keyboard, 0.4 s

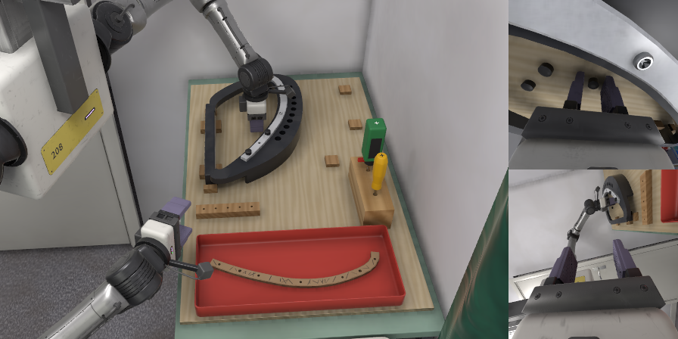R -162 840 742, 37 14 92, -5 99 -13, 60. L -14 1056 1296, 0 100 0, 5 0 -100, 30. Base. Camera 1084, -1 69 72, 100 2 0

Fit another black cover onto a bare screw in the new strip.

L> x30
